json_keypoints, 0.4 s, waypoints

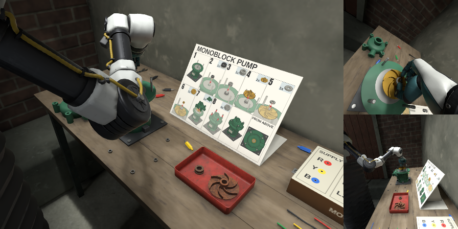R 495 -379 200, 0 0 -100, 91 41 0, 9, tips 17 30 106, 17 65 108, 6 43 74, -10 40 66, -22 39 59. Base. Camera -315 -439 592, 82 -9 -57, -12 -99 -1
{"arm": {"points": [495.4, -378.8, 320.1, 482.0, -384.7, 200.1, 508.7, -372.8, 200.1], "thumb": [17.4, 29.9, 106.4], "index": [17.4, 65.1, 108.3], "middle": [6.3, 43.4, 74.0], "ring": [-9.9, 40.4, 65.9], "little": [-21.7, 39.0, 59.4]}, "base": [0.0, 0.0, 0.000]}

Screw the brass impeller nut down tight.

{"arm": {"points": [495.6, -379.1, 319.5, 483.0, -386.9, 199.5, 507.9, -371.1, 199.5], "thumb": [17.3, 30.0, 106.4], "index": [17.3, 64.7, 108.2], "middle": [6.2, 43.5, 74.2], "ring": [-10.0, 40.5, 65.8], "little": [-21.5, 39.0, 59.5]}, "base": [-0.3, -0.1, -0.001]}
